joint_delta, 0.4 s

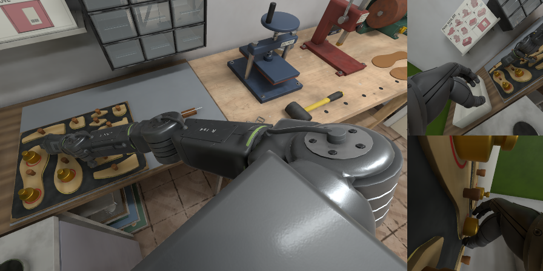R joints 60 -9 -89 33 -14 -15 28, 697 116 41, 80 -14 -58, 26 95 14, 54, tips 12 6 104, 20 73 106, 5 72 105, -8 33 54, -18 33 49. L joints 36 122 -48 140 58 -14 49, 400 340 282, 33 -9 -94, -91 24 -34, 30, tips 13 -18 105, 20 -61 106, 6 -61 106, -8 -34 55, -18 -33 50. Torso joints 842. Base. Head -40 56. Camera 108 -43 600, 43 -36 -83, -64 -77 0

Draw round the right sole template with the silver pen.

R515563474657560406469499t500500500i500500500m500500500r500500500l501500502 L501500500501500499500501t500500500i500499500l500500500 B500500500 E501500
